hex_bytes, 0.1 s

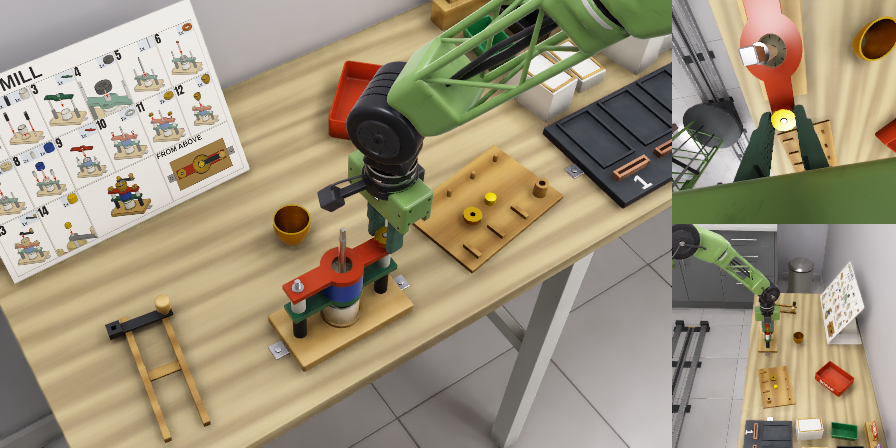R 73 966 710, 1 100 0, -61 0 79, 26. Base. Camera 1099, 1 79 61, 100 -1 0

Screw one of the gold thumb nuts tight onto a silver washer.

8017FF8007EB7F29ECFF2800800800
